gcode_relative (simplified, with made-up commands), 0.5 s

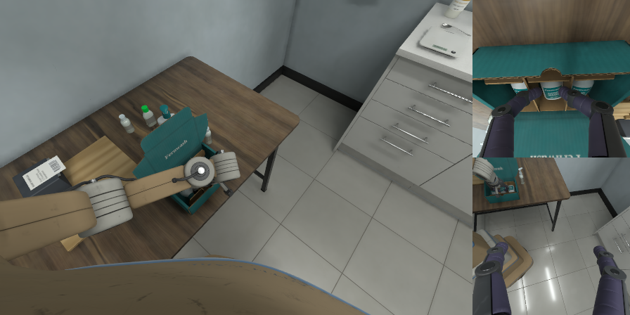R 271 -391 413, 52 44 -73, 69 -72 6, 126, tips 0 -74 146, 0 74 147. L 398 195 60, 24 43 -87, -88 48 0, 24, tips 0 19 145, 0 -22 146. Base. Head 12 57. Camera 82 11 731, 53 11 -84, 20 -98 0

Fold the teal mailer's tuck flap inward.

T1 G91 G1 X56.9 Y3.2 Z-24.7 A-1.3 B-6.6 C8.9 S104.8
T1 M100 (thumb) 0.0 14.1 -0.2
T1 M100 (index) 0.0 -14.5 -0.2
T2 G91 G1 X1.7 Y0.2 Z34.9 A-5.1 B-6.6 C-6.0 S0.0
T2 M100 (thumb) 0.0 -15.9 -6.4
T2 M100 (index) 0.0 26.6 -11.2
